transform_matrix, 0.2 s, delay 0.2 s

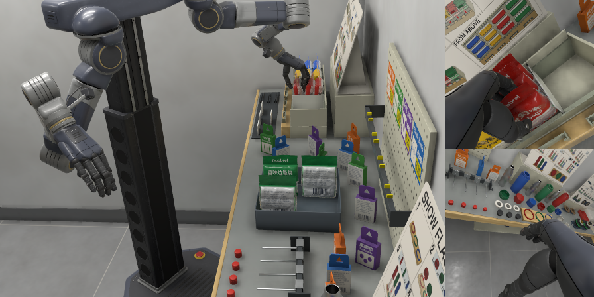R 291 -445 1109, 0 -1 -100, 100 0 0, 96, tips 15 -12 123, 21 106 124, 4 106 125, -13 107 122, -28 104 102. L 167 603 946, 8 3 -100, -89 -46 -9, 30, tips 15 -25 124, 21 -69 125, 4 -70 125, -12 -68 121, -27 -68 110. Base. Camera 1200 -979 1708, -60 64 -48, 76 64 -9
right matrix: 0.000 1.000 0.000 0.291 1.000 0.000 -0.008 -0.445 -0.008 0.000 -1.000 1.109; gripper: 0.096; thumb: 0.015 -0.012 0.123; index: 0.021 0.106 0.124; middle: 0.004 0.106 0.125; ring: -0.013 0.107 0.122; little: -0.028 0.104 0.102
left matrix: 0.457 -0.886 0.082 0.167 -0.889 -0.456 0.035 0.603 0.006 -0.089 -0.996 0.946; gripper: 0.030; thumb: 0.015 -0.025 0.124; index: 0.021 -0.069 0.125; middle: 0.004 -0.070 0.125; ring: -0.012 -0.068 0.121; little: -0.027 -0.068 0.110
base: 0.000 0.000 0.000

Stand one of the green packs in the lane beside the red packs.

right matrix: 0.000 1.000 0.000 0.291 1.000 0.000 -0.008 -0.444 -0.008 0.000 -1.000 1.109
left matrix: 0.460 -0.887 0.044 0.168 -0.888 -0.460 0.021 0.604 0.002 -0.049 -0.999 0.998; gripper: 0.033; thumb: 0.015 -0.022 0.124; index: 0.021 -0.071 0.125; middle: 0.004 -0.071 0.125; ring: -0.013 -0.071 0.122; little: -0.027 -0.073 0.109
